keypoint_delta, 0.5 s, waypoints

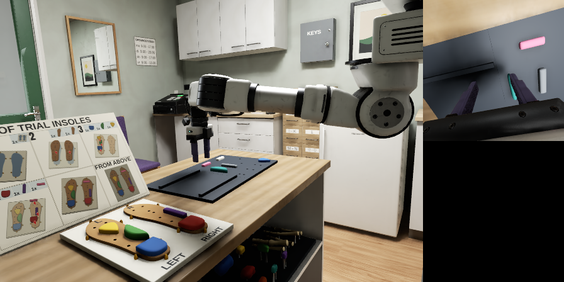R -51 254 1085, 0 100 -1, 57 1 82, 63. Base. Camera 327, -1 18 98, 100 5 0

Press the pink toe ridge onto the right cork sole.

R514516597498500502497499503 B500500500
